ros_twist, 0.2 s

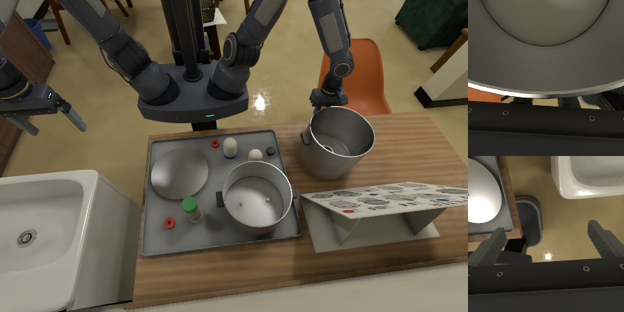R 397 -320 294, 0 0 -100, 0 -100 0, 110. L 262 491 78, 14 -1 -99, -7 -100 0, 26. Base. Camera 784 89 735, -50 6 -86, 11 99 1

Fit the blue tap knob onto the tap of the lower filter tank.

right_twist: {linear: {x: 0.006, y: 0.006, z: -0.001}, angular: {x: 0.00, y: 0.00, z: 0.00}}
right_gripper: {position: 0.110}
left_twist: {linear: {x: -0.028, y: 0.010, z: 0.042}, angular: {x: -0.02, y: 0.00, z: -0.02}}
left_gripper: {position: 0.036}
cmd_vel: {linear: {x: 0.001, y: 0.000}, angular: {z: -0.01}}
